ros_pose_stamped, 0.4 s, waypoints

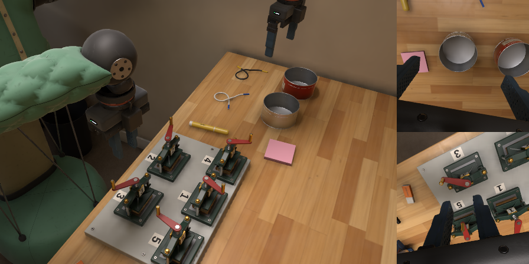R 715 -50 221, 0 0 -100, 0 100 0, 28. L 772 478 247, 0 0 -100, 0 100 0, 110. Camera 1136 -362 744, -44 58 -69, 79 62 2
right_pose: {position: {x: 0.7149, y: -0.0500, z: 0.2206}, orientation: {x: -0.001, y: -1.000, z: -0.001, w: 0.001}}
right_gripper: {position: 0.0281}
left_pose: {position: {x: 0.7724, y: 0.4778, z: 0.2467}, orientation: {x: 0.000, y: -1.000, z: -0.002, w: 0.001}}
left_gripper: {position: 0.1100}

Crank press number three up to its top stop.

right_pose: {position: {x: 0.7021, y: -0.0874, z: 0.1579}, orientation: {x: 0.000, y: -1.000, z: -0.001, w: 0.001}}
left_pose: {position: {x: 0.7722, y: 0.4773, z: 0.2471}, orientation: {x: 0.000, y: -1.000, z: -0.002, w: 0.000}}
